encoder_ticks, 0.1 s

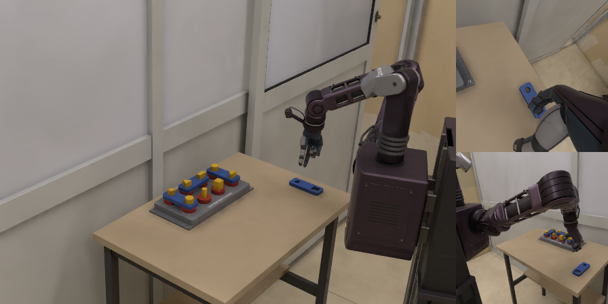R joints 29 118 -48 121 95 -64 108, 287 -433 124, 8 49 -87, -4 -87 -49, 51, tips 13 7 105, 20 71 106, 6 70 106, -8 34 55, -18 33 50. Torso joints 602. Base. Camera 110 1399 1051, 20 -87 -44, -97 -24 5
2379,3392,1497,3426,3130,1324,3279,51,13,7,105,20,71,106,6,70,106,-8,34,55,-18,33,50,602,0,0,2048

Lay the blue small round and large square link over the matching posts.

2159,3465,1627,3432,3066,1274,3494,50,13,7,105,20,71,106,6,71,106,-8,34,55,-18,33,50,602,0,0,2048
